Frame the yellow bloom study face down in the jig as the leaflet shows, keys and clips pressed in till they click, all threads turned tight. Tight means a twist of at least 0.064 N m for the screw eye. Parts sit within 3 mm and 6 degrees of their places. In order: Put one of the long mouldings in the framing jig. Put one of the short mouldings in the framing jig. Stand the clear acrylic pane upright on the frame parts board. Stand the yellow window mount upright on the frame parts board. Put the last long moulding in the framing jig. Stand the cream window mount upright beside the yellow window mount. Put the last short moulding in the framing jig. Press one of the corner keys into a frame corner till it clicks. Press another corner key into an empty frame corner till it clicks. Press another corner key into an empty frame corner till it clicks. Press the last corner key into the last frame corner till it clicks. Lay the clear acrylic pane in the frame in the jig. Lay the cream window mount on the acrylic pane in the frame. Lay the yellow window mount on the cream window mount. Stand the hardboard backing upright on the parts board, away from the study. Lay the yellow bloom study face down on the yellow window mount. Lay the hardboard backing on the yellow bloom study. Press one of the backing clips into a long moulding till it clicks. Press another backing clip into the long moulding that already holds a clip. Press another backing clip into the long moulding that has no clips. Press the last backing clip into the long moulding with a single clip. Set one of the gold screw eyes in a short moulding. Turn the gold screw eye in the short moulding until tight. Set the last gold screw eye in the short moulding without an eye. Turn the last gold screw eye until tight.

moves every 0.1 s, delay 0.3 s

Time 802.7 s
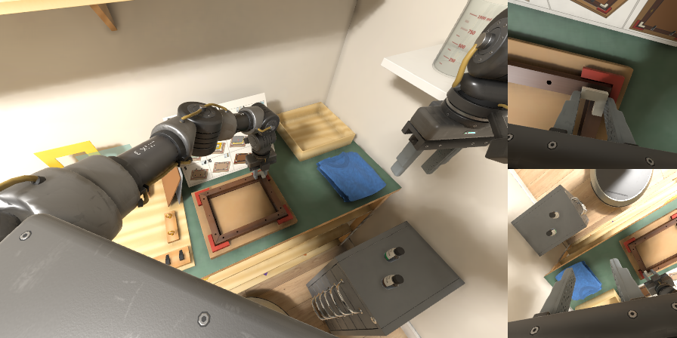C552 R575580310500600500400500492051e617493266 L507679380500600501591500541034e469582342 E520552

L500504499
hold
L499503499
hold
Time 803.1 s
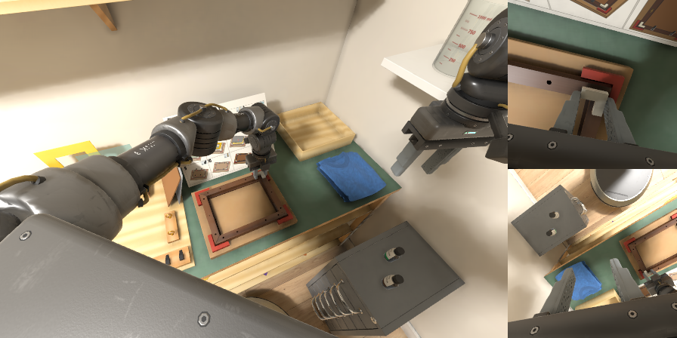C552 R575580310500600500400500492051e617493266 L507679380499600501591500541034e469582342 E520552

L499503500
L498504500
L499504501
L499503501
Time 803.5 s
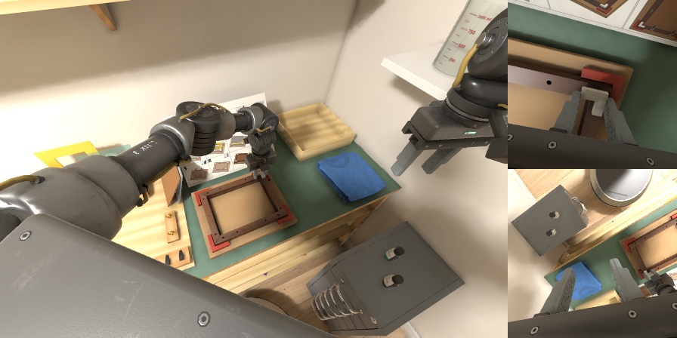C552 R575580310500600500400500492051e617493266 L507679380500600501591500541034e468582343 E520552

L500503502
L500504502
hold
L501503502
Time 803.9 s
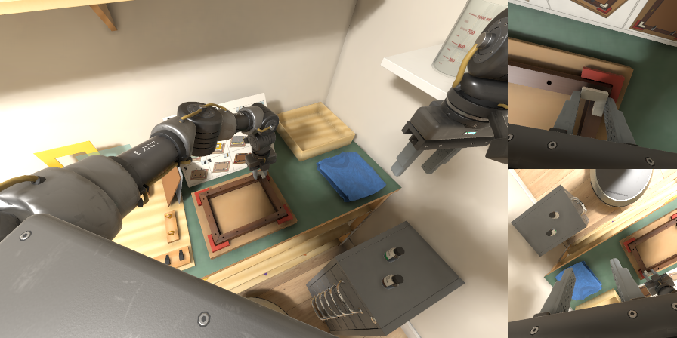C552 R575580310500600500400500492051e617493266 L507679380500600500591500541034e469582343 E520552

L502503502
L502504501
hold
L503503500
